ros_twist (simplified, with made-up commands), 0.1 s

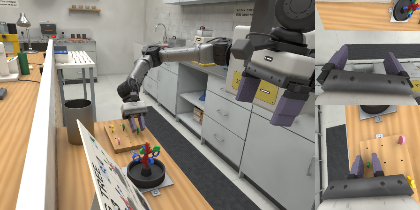R 475 -162 902, 0 72 -70, 100 0 0, 24. L 388 296 1159, 16 -7 -99, -16 -99 4, 94. Camera 728 566 1306, -39 -85 -37, -92 40 4

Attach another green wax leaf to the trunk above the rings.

right_twist: {linear: {x: 0.001, y: -0.001, z: -0.009}, angular: {x: 0.00, y: 0.00, z: 0.00}}
right_gripper: {position: 0.024}
left_twist: {linear: {x: 0.000, y: 0.000, z: 0.000}, angular: {x: 0.00, y: 0.00, z: 0.00}}
left_gripper: {position: 0.094}
